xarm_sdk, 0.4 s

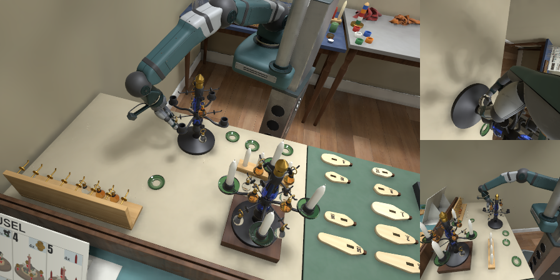R 173 541 99, -65 -15 -75, 63 -66 -41, 13, tips 15 26 124, 15 64 126, 6 45 62. Base. Camera -256 1099 785, 30 -61 -73, -85 -52 8
arm.set_servo_cartesian([173.1, 541.3, 98.8, -151.4, 31.6, 59.4])
arm.set_gripper_position(119)
arm.move_thumb(14.7, 25.8, 124.2)
arm.move_index(15.0, 63.9, 125.6)
arm.move_middle(6.3, 44.8, 62.2)
base.move(0.0, 0.0, 0.0)

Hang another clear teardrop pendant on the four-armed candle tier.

arm.set_servo_cartesian([167.6, 543.6, 98.0, -151.3, 31.6, 60.1])
arm.set_gripper_position(185)
arm.move_thumb(14.4, 19.8, 124.5)
arm.move_index(14.9, 69.5, 125.9)
base.move(0.1, 0.0, 0.0)
